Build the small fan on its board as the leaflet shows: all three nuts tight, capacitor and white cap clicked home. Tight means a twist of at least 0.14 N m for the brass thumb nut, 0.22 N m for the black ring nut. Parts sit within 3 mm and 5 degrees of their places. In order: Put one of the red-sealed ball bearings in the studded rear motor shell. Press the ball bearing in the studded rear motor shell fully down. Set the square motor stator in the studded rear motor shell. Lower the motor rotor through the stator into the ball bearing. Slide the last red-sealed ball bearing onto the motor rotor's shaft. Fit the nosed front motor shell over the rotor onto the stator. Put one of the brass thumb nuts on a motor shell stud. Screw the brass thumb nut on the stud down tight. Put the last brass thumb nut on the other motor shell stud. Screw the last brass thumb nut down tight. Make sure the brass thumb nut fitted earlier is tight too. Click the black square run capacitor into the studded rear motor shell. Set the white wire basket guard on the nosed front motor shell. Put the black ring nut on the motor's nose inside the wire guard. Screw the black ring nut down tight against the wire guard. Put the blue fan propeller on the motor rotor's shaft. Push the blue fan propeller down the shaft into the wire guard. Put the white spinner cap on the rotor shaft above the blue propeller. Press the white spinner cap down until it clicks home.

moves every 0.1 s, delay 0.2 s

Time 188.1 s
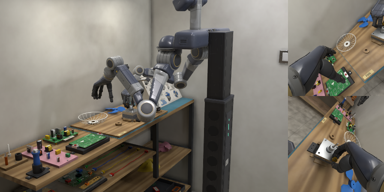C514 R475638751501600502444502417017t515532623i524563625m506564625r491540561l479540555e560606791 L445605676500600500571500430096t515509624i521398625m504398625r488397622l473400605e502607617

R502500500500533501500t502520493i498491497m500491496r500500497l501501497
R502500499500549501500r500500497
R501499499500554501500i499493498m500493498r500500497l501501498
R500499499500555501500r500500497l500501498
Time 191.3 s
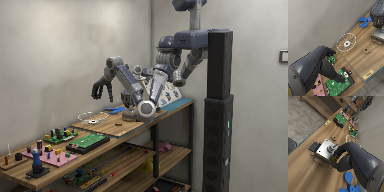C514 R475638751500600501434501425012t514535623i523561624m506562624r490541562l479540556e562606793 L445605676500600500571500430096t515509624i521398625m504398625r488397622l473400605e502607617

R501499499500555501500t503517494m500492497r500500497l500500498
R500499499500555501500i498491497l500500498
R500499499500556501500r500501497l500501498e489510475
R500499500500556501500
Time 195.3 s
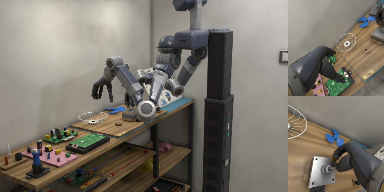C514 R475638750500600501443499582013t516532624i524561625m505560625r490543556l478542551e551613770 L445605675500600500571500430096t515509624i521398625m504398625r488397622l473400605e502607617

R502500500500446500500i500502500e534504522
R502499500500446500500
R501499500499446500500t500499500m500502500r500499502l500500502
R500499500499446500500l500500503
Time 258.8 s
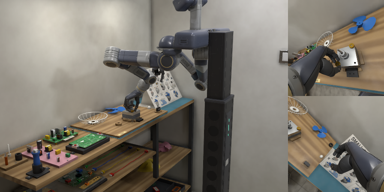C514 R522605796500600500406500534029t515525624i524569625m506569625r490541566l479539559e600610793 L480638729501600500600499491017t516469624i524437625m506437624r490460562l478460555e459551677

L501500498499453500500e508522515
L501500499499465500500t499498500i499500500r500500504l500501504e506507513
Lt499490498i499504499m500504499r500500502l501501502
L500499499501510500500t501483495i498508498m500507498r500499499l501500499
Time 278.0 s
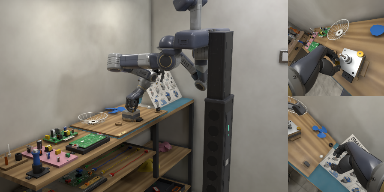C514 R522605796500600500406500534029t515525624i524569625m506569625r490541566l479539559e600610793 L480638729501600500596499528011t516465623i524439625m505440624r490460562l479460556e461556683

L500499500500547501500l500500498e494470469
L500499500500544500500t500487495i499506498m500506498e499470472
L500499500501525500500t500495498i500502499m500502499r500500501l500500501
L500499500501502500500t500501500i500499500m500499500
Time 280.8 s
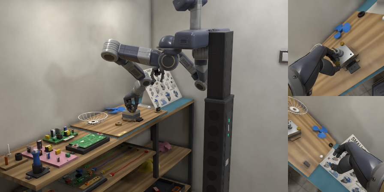C514 R522605796500600500406500534029t515525624i524569625m506569625r490541566l479539559e600610793 L480638728501600499577499436011t516465624i523439625m506440624r491459557l479460552e458540666

L501499500501493500500t501500500i500499500m500499500r501501501l500501500
L500500500500477500500t500501500i500498500m500498500
L500500500500461500500t500502500i500497500m500498500e502528527
L501500500500454500500i500498501m500498500e506530533
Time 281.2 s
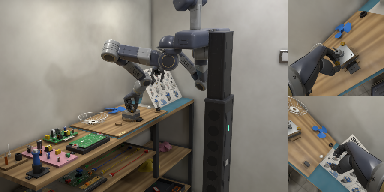C514 R522605796500600500406500534029t515525624i524569625m506569625r490541566l479539559e600610793 L480638728501600500580500441014t516467624i524438625m506439625r490459557l478459551e458541666

L502500500499453500500i500499500
L502500499499452500500t501499499e509529527
L501500499499452500500
L501500499500453500500t500501500l501500501e509524517
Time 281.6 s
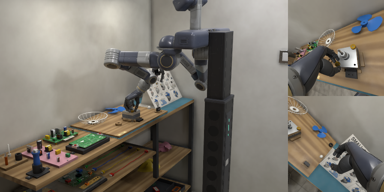C514 R522605796500600500406500534029t515525624i524569625m506569625r490541566l479539559e600610793 L480638729501600500600499501018t515469624i523436625m506437625r491460557l478460552e459554678

L501500498500457500500t499498501i500503501m501503501r499500509l501501508e507514513
L501499498499476500500
L500499499500498500500t500499500i500501500m501500500
L500500499501522500500t501491497i499504498m500504498r500499500l500499500e497490496
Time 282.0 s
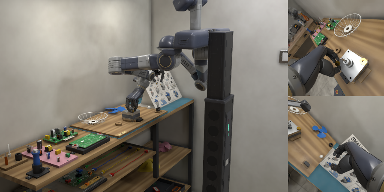C514 R522605796500600500406500534029t515525624i524569625m506569625r490541566l479539559e600610793 L480638729501600500575499567017t515469624i523436625m506437625r491460560l479461554e463563686

L500500499501540500500t502485495i499508497m499507497r500500497l500500497
L500499499500546500500t502482494i499509497m499509496l501500497e493475488
L500499499500547501500t501482494i499509497r500500497l501500497
L500499500501547501500t500482493i499509497m500509496r500500497e493473479
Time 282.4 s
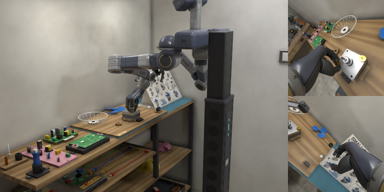C514 R522605796500600500406500534029t515525624i524569625m506569625r490541566l479539559e600610793 L480638729501600500589499545012t516466624i523439625m506439625r490459564l479461558e461559684

L500499500501547500500t500481493l500500498
L500499500500547500500r500500497l500500498e494470468
L500499500500543500500t500486495i499506498m500506497
L501499500501525500500t500495498i499502499m500502499r500500501l501500500e499483481
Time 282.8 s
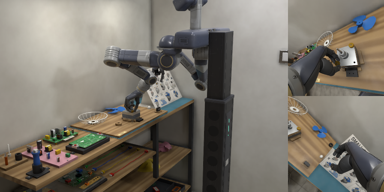C514 R522605796500600500406500534029t515525624i524569625m506569625r490541566l479539559e600610792 L480638728500600500597500474011t516466624i524440625m506440624r490460561l479461555e458548675

L501499500501503500500t500501500i500499500m500499500l500500502
L501499501500478500500t500502500i500498500m500498500e500514515
L501499501500460500500t500502500i500498500m500498500l500500501e502526528
L501500500500453500500e505530532
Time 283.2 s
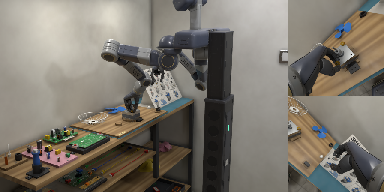C514 R522605796500600500406500534029t515525624i524569625m506569625r490541566l479539559e600610792 L480638728500600500580500440013t516467624i524439625m506439625r490460560l479461554e458540667

L501500499500452500500e506529528
L501500498500452500500
L501500498499452500500e508526520
L501500498499452500500
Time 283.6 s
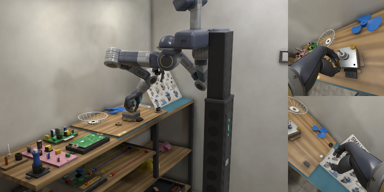C514 R522605796500600500406500534029t515525624i524569625m506569625r490541566l479539559e600610793 L480638729500600501599500510017t515469624i524437625m506437625r490460561l479461555e460556681

L501500499500457500500t500498501i500502501m500503501r500500505l500500504e507520511
L501500499500476500500t500498500i499500500m500501500
L500499499500498500500t500490498i499504499m500504499r500499502l500500501
L500499499500521500500t501483494i499508497m500507496r500500497l500500498
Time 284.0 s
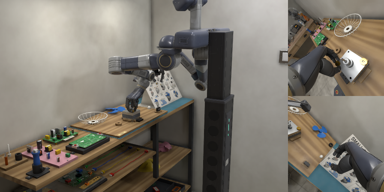C514 R522605796500600500406500534029t515525624i524569625m506569625r490541566l479539559e600610792 L480638729500600500575500566017t516469624i524437625m506437625r490460562l479461556e463563686

L500499499500539500500t502481493i499510497m500509496l501500497e494480492
L500499498500547500500r500500497
L500499499501548500500t501482493m499509496r500500497l501499498e492474481
L500499499501547500500l500499498
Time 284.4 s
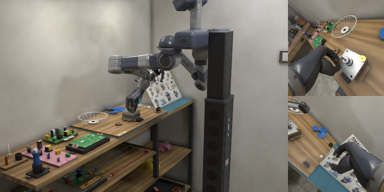C514 R522605796500600500406500534029t515525624i524569625m506569625r490541566l479539559e600610793 L480638729501600500593500537011t516465624i524439625m506439624r491460562l479461556e461557683

L500499499500547500500r500500497l500500498e493470473
L500499499500547500500l500500498
L500499499501543500500t500486496i499506498m500506498e498473469
L500499500501525500500t500495498i500502499m500502499r500500501l500499500
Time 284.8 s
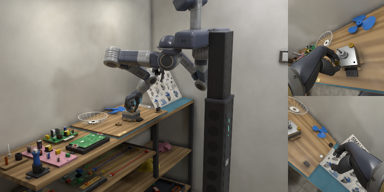C514 R522605796500600500406500534029t515525624i524569625m506569625r490541566l479539559e600610793 L480638728501600499594499465011t516465623i524440625m505440624r491460559l479460554e458545671

L500499500500502500500t500501500i500499500m500499500l500500501
L500499501500478500500t500502500i500498500m500498500e500513515
L500499501501460500500i500498500m500498500
L501500500500453500500e504531530
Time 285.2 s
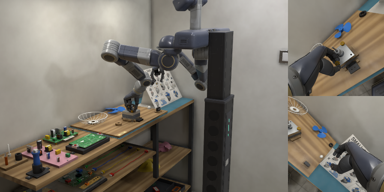C514 R522605796500600500406500534029t515525624i524569625m506569625r490541566l479539559e600610793 L480638728500600500583499444014t516467624i524438625m505439624r491460560l479460554e458543669

L501500499499452500500e507527531
L501500498499452500500
L501500498500452500500e508527519
L501500499500452500500
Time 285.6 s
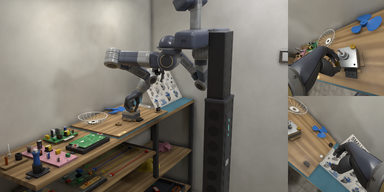C514 R522605796500600500406500534029t515525624i524569625m506569625r490541566l479539559e600610793 L480638729501600500600499501017t516469624i524437625m505437625r491460560l479460554e459552679

L501500499499457500500t499498501i499502501m501502501r499500506l500501506e507516513
L501500498499476500500t499498499i499500500m501500500
L500499499500498501500t500490497i499503499m501503499r500499503l500500503
L500499499500521500500t502483494i499507498m500507497r500499498l501499498e497489497
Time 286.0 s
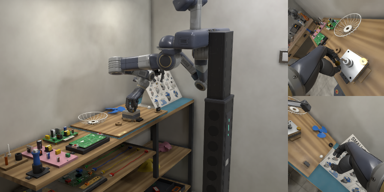C514 R522605796500600500406500534029t515525624i524569625m506569625r490541566l479539559e600610793 L480638729501600500575499566016t516468624i524437625m505437625r490460561l479461555e463563686

L500499499501539500500t502481493i499509497m500509496r500500497e494478492
L500499498501546500500i499509497r500500497l501499497
L499499499500548500500r500500497e492474482
L499499500500548500500l500500498
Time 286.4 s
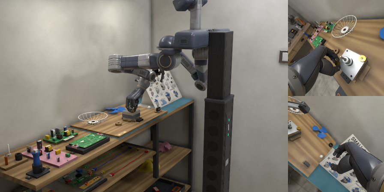C514 R522605796500600500406500534029t515525624i524569625m506569625r490541566l479539559e600610793 L480638729501600500589499545012t516465623i523438625m506439624r490459563l479460557e462558685

L500499500501547500500r500500497l500500498e494471474
L500499500501547500500
L500499500501544500500r500499497l500499498
L500499500501527500500
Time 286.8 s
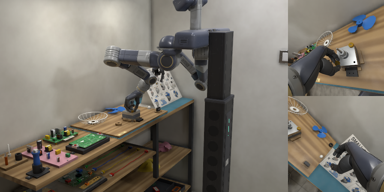C514 R522605796500600500406500534029t515525624i524569625m506569625r490541566l479539559e600610793 L480638728501600499597499474011t516465623i524439624m506439624r490459560l479460554e459547675

hold
Lr500499499l500499498
hold
Lt501486496i499506499m499506498l500500499
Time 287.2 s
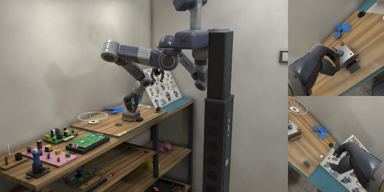C514 R522605796500600500406500534029t515525624i524569625m506569625r490541566l479539559e600610793 L480638728501600500577499436011t516465623i524439624m506439624r490459557l478459552e458540665

L501499501500498500500t500495499i500502500m500502500l500500501
L501499501500493500500t500501500i500499500m500499500r500501501
L500499501500476500500t500502500i500498500m501498500l500500501
L500500501500460500500e501528526
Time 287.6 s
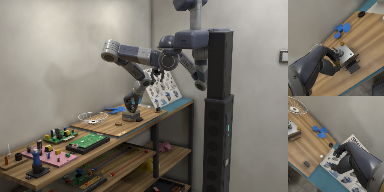C514 R522605796500600500406500534029t515525624i524569625m506569625r490541566l479539559e600610793 L480638728500600500578499437012t516466624i524439625m506439625r490458556l478458551e458540666

L501500500500453500500e505531532
L501500499500451500500i500501499
L501500498499451500500t501498499e508530525
L501500498499451500500
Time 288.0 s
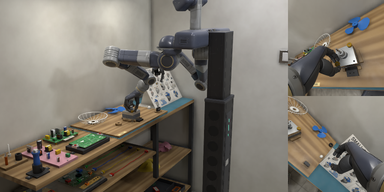C514 R522605796500600500406500534029t515525624i524569625m506569625r490541566l479539559e600610793 L480638729501600501600499491017t515469624i524437625m507437625r490459557l478458552e459554678

L502500498499452500500e509523518
L502500498499457500500t500502501i500500502m499503501r500501509l501503508e508514515
L501499499500475501500i500496501m499499500
L501500499500498500500t500494499i499501500m499502499r500500505l501501505
